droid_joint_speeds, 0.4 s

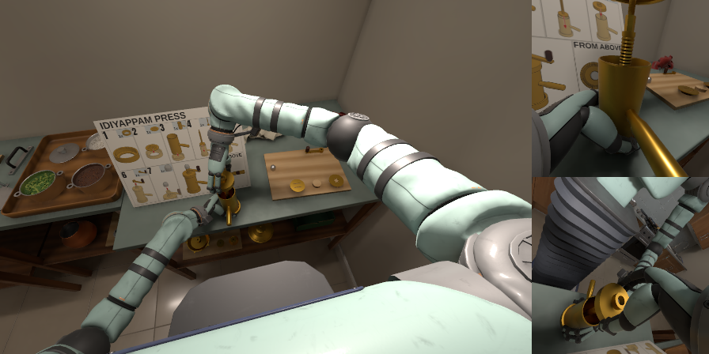R joints 70 18 -63 67 139 -106 -57, 409 32 183, 2 2 -100, -85 53 0, 58, tips 13 3 104, 20 74 105, 5 75 105. L joints 9 19 -33 88 63 -34 31, 406 23 16, -8 -77 -64, -99 12 -1, 53, tips 14 -8 105, 21 -70 105, 6 -78 105. Torso joints 363. Base. Head -13 54. Camera 76 -14 662, 55 -13 -83, -22 -98 1

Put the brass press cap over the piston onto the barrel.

[-0.01, -0.01, 0.00, -0.02, -0.02, 0.01, -0.02, 0.46, 0.000, 0.000, 0.000, 0.000, 0.000, 0.000, 0.000, 0.000, 0.000, 0.00, 0.00, 0.00, 0.00, 0.00, 0.00, 0.00, 0.52, 0.000, 0.000, 0.000, 0.000, 0.000, 0.000, 0.000, 0.000, 0.000, 0.000, 0.000, 0.000, 0.000, 0.00, 0.00]
